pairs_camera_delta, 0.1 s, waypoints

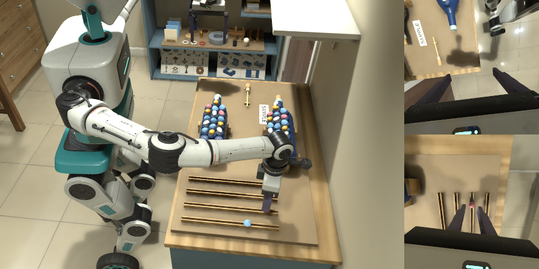R 204 215 1086, 0 72 69, -25 67 -70, 36. L 27 -414 1489, 0 72 69, -99 -7 8, 128. Base. Camera 988, 0 -72 -69

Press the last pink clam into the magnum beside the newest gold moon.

R: position x=+0 y=+2 z=+3 rotation rx=-0.1 ry=+0.0 rz=-0.4 | L: position x=+0 y=+0 z=-1 rotation rx=-0.4 ry=+0.2 rz=+0.4 | base forward=+0 left=+0 turn_left=+0.0
